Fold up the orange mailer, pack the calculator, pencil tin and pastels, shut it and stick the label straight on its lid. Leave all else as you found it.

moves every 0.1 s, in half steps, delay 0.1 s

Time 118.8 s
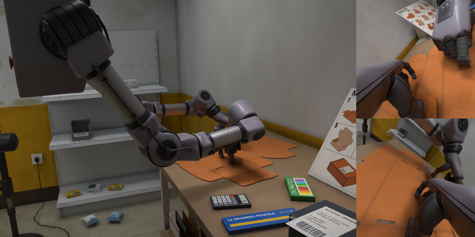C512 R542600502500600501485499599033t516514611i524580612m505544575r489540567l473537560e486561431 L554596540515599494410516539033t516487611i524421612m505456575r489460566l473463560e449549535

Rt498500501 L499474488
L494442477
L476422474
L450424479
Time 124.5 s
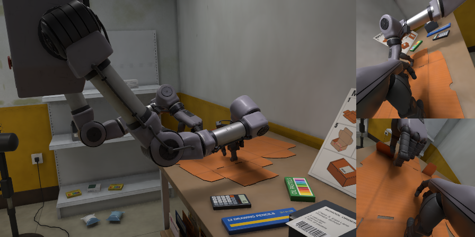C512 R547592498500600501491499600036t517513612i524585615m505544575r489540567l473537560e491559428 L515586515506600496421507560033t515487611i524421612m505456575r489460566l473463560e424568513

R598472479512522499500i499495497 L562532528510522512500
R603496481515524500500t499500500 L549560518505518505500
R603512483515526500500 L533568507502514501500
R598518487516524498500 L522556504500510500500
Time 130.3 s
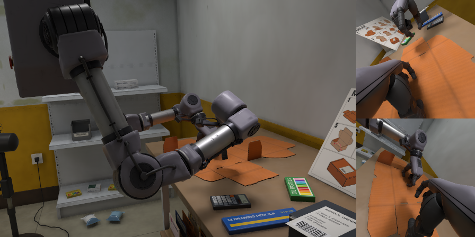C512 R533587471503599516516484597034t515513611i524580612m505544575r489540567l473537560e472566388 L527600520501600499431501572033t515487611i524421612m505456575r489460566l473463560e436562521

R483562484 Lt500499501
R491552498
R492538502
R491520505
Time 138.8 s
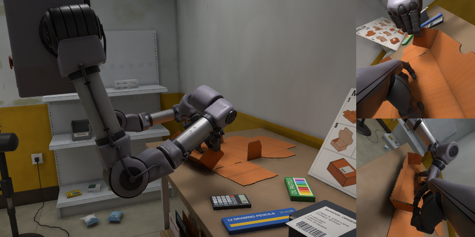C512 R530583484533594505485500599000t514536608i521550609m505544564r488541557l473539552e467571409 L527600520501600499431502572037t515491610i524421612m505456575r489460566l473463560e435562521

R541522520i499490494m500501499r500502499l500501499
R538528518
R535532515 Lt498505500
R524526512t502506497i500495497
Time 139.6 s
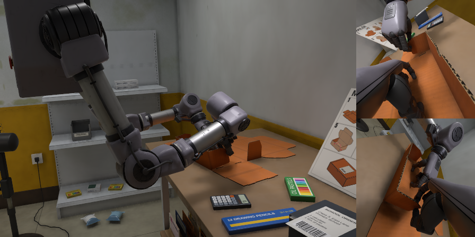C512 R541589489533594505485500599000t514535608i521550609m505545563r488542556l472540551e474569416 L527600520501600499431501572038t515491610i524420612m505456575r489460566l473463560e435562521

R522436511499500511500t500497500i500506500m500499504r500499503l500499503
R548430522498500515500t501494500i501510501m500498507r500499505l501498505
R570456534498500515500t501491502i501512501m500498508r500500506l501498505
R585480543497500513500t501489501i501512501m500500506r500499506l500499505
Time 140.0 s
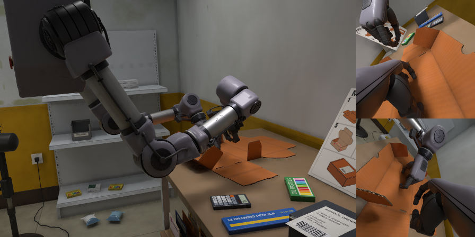C512 R550577494525597504485500599007t515529608i522560609m505543569r488541560l473537556e488561423 L527600520501600499431501572038t514492610i524420612m505456575r489460566l473463560e435562521

R592492547498500509500t500491501i501510500m500500504r500499505 Li501489502
R590506545498500507500t500495500
R582524541498500507500t500499499m500500502r500500502l500500501
R561542531500500506500t501502499 Lt499504500
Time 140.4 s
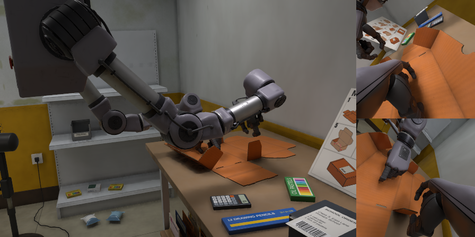C512 R568578504517598502485501599020t515521609i523570609m505543574r489540565l473537559e504546434 L527600520501600500431501572039t514492610i524419612m505456575r489460566l473463560e435562521

R527554513
R502556501 Li501491503
R495544497
R497526497 Li501492503
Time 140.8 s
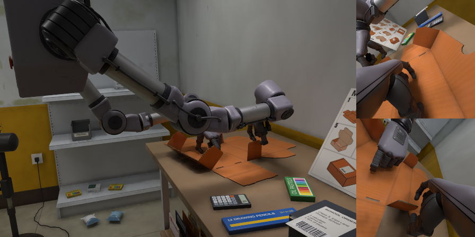C512 R572587506516599502485500599019t516523608i523570609m505543574r489540566l473537559e506543436 L527600520501600500431501572039t515492610i524419612m505456575r489460566l473463560e436562521

hold
hold
R498504499
Li500493503
hold
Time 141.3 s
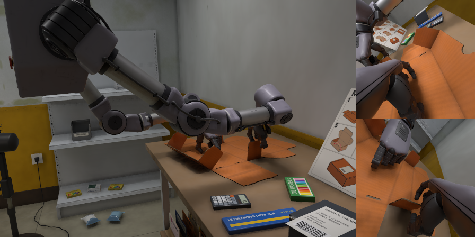C512 R572589506517599503485500599019t516523608i523570609m505543574r489540566l473537559e506544436 L527600520501600499431501572039t514492610i524419612m505456575r489460566l473463560e436562521

R497502497
Rt500503500i500497500
Rt500504500i500495500 Li501493503
Li501494503
Rt500502500i500495500
Ri500495500 Lt500504500
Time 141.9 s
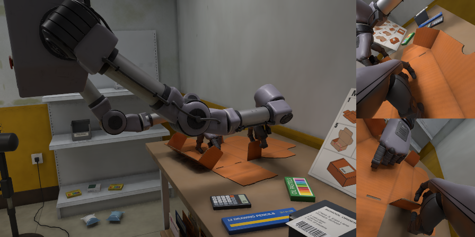C512 R572589506517599503485500599013t516526608i523565609m505543574r489540566l473537559e506544436 L527600520501600499431501572039t514492610i524419612m505456575r489460566l473463560e436562521

Rt500502500i500495500
Rt500503500i500495500
Rt500504500i500495500
Rt500504500i500495500 Li501494504
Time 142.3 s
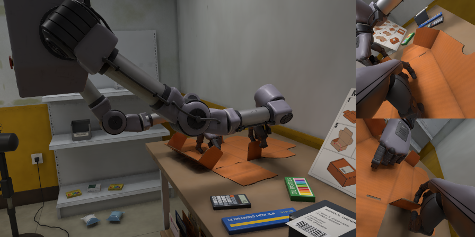C512 R572589506517599503485500599007t516529608i522559609m505543574r489540566l473537559e506544436 L527600519501600499431501572040t515493610i524420612m505456575r489460566l473463560e436562521

Rt500504500i500495500
Rt500504500i500495500 Li500494503
Rt500504500i500501500
Rt499504500i500502500
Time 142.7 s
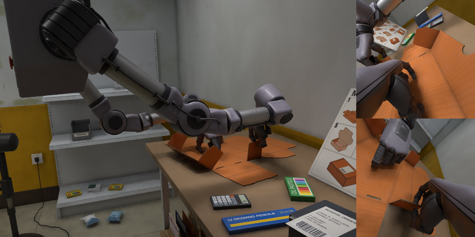C512 R572589506517599503485500599000t516534609i521553610m505543574r489540566l473537559e506544436 L527600519501600499431502572040t515493610i524420613m505456575r489460566l473463560e436562521

Rt499504500
Rt500505500
Rt500502500
R494498500t501502498i500497498m500500499
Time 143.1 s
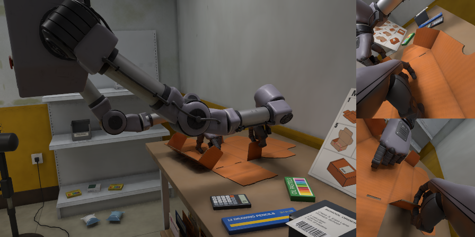C512 R572589506517599503485500599000t515538609i522555610m505543574r489540566l473537559e506544436 L527600519501600499431501572040t515493610i524420613m505456575r489460566l473463560e436562521

R487494499t501505496i499493496m500500497r500500497l500501498
R481488497500498500500t501509495i499491495l500500497
R476486494t501506496i499494496m500500497r500500497 Li500494502
R468486490t501507496i499493496m500500497r500500497l500500498
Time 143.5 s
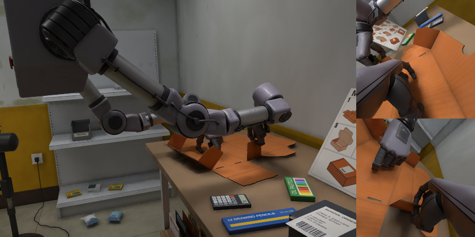C512 R570587506517599503484500599000t515540608i521554609m505543572r489541563l473538557e504546436 L527600519501600499431501572040t515493610i524420613m505456575r489460566l473463560e436562521

R463488486t502508496i499492496m500500497l500500498
R457494481t502509496i499491495m500500497r500500497l500500498 Li500495502
R454502478t503510495i499490494m500500497r500501497l500501498
R453508474t503510494i499489493m500500497l500501498
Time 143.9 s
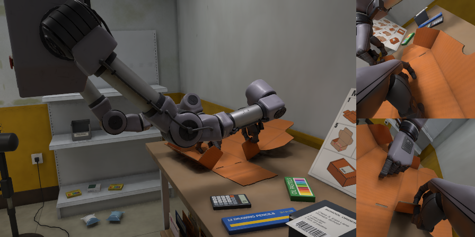C512 R563584504518598503484500599000t514541608i521553609m505544568r489541560l473538554e498553432 L527600519501600499431501573040t515493610i524420612m505456575r489460566l473463560e436562521

R451514472t504510495m500500497r500501497l500501498 Lt499503500
R453518472m500500497l500501498
R456522475
R458524476m500501498r500501499l500501499
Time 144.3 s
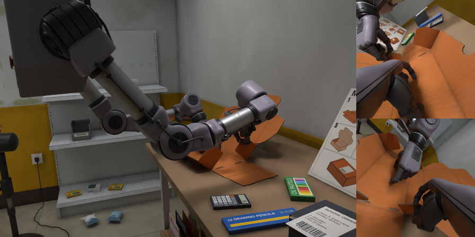C512 R555585499518598503484499599000t514541607i521553609m505544564r488542556l472539552e491559427 L527600519501600499431501573040t515493610i524420612m505456575r489460566l473463560e436562521

R463526479
R470526483
R478524488
R483522490
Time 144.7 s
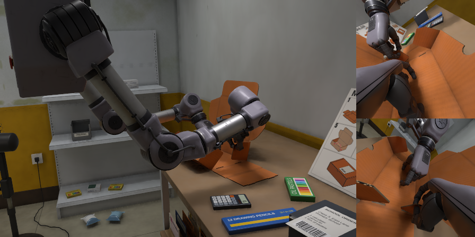C512 R549589496517598503484500599000t514541608i521553609m505545562r488543556l472540551e487562424 L527600519501600499431501572040t514493610i524420612m505456575r489460566l473463560e436562521

R490518493
hold
R495510497
Li500496503
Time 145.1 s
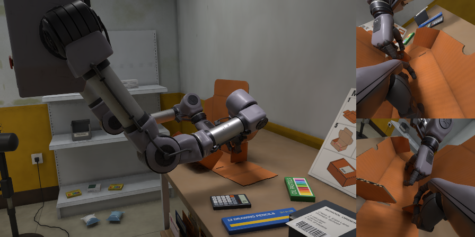C512 R548590495517598503484499599000t514541608i521553609m505545562r488543556l472540551e486563424 L527600519501600500431501572040t514493610i524420612m505456575r489460566l473463560e436562521

hold
R497510497
L487514499
L487490499
L487458499t500499500
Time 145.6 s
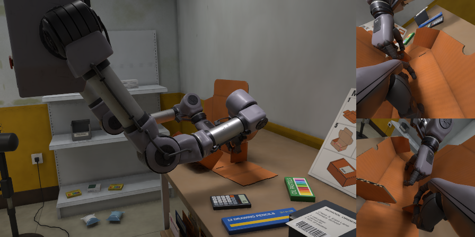C512 R548590495517598503484499599000t514541608i521553609m505545562r488543556l472540551e486563424 L526600520501600500431501572043t514495610i524419613m505456575r489460566l473463560e435563521

L490424501t501493501i500500499
L480410510496502495500t502492501i500503498
L459416518489504491500t501494500i500504498
L439428526482504486500
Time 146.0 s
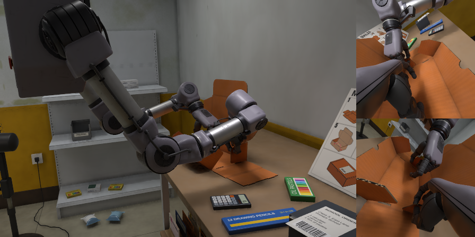C512 R548590495517598503484500599000t514540608i521553609m505545562r488543556l472540551e486563424 L523584521503600498432504573036t515488611i524419613m505456575r489460566l473463560e434563523

L430434530479506483500
L433442529481506485500
L448458523487504489500
L468474513490504493500
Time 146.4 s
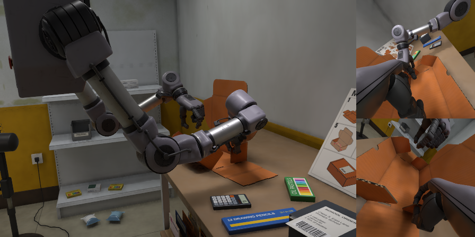C512 R547591495517598503484499599000t514541608i521553609m505545562r488543556l472540551e486563424 L510571526514598485436521574033t515487611i524421613m505456575r489460566l473463560e423566534

L485490504
L496498501
hold
hold
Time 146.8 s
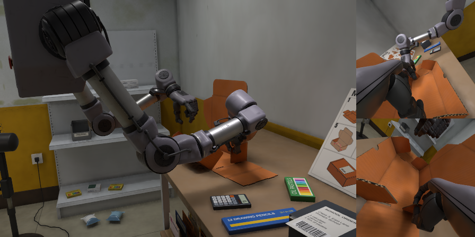C512 R547591495517598503484500599000t514541608i521553609m505545562r488543556l472540551e486563424 L507568527516597482437524574033t515487611i524421613m505456575r489460566l473463560e421566536

Rt504510495i499488492
Lt504498501i500497501
Lt526484504i502482504m500500515r500501507l500500501
Lt546461496i504460500m500471545r500492533l501501513
Lt546441480i505451490m500418543r497451553l496478539
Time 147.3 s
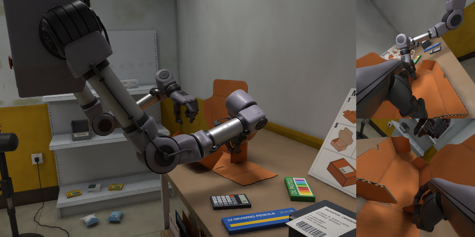C512 R547591495517598503484500599000t514540608i521553609m505545562r488543556l472540551e486563424 L507568527516597482437524574030t533478615i525408616m505457586r489461571l473463561e421566536

Lt520433465i504462484m500400511r492407531l487434536
Lt494447468i502480487m500428484r492410498l483420509
Li501491492m500471483r495449480l488444488
Li501495495m500490491l495479487
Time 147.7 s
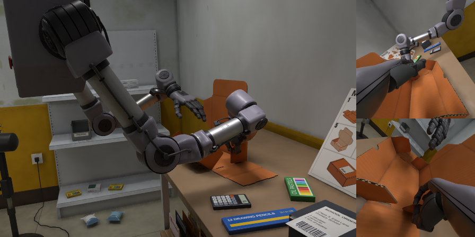C512 R547591495517598503484500599000t514540608i521553609m505545562r488543556l472540551e486563424 L507568527516597482437524574030t565404579i530361601m505355610r481367608l459392597e421566536

Lt493496498m500494494r499493492l499494494
L494508502498502499500t496498498m500495495l499496495
L484520502490508494500
L473536506485516490500r500499499l500498499
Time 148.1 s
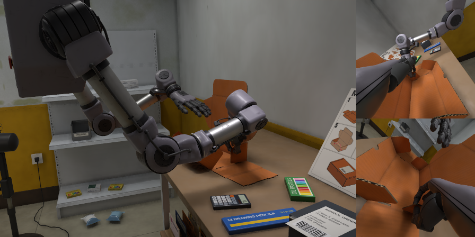C512 R547591495517598503484500599000t514540608i521553609m505545562r488543556l472540551e486563424 L507569527517597480438526574029t555396575i530357597m505347602r480356598l456379586e419566536

L463548508479522485500
L462560506477522486500t500499500
L466570505480520487500
L476572503487514491500
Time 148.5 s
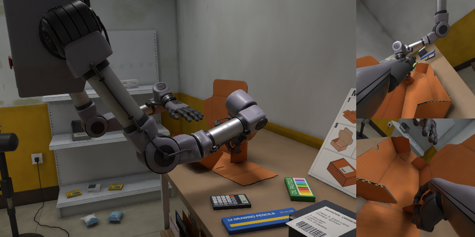C512 R547591495517598503484499599000t514540608i521553609m505545562r488543556l472540551e486563424 L500580528522590463453543577029t556396574i530357597m505346602r480355597l456378586e411568538

L488572501l500500499
L496562499t501501500
L500546500
L500534500t500501500
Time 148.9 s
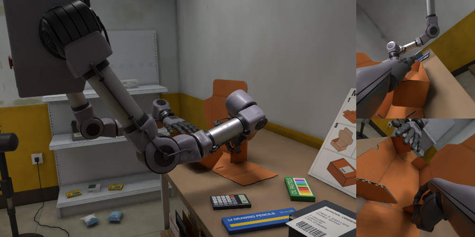C512 R547591495517598503484500599000t514540608i521553609m505545562r488543556l472540551e486563424 L497593528523588458458547577029t555396574i530357597m505346602r480355597l456378585e409569536

L500526500
Rt505510496i499488491 L505516503
L517516508t499499500
L526514511
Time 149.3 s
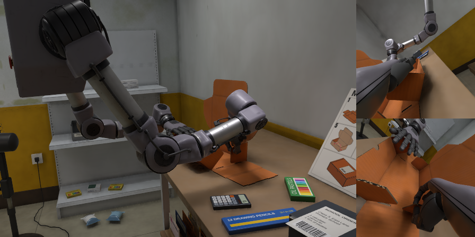C512 R547591495517598503484500599000t515540608i521553609m505545562r488543556l472540551e486563424 L498596529524588459458547578030t555397574i530357597m505346602r480355597l456378585e409569536

L529514513t500499500
L527512513t501500500
L529508513
L529508513499500502500t499500501
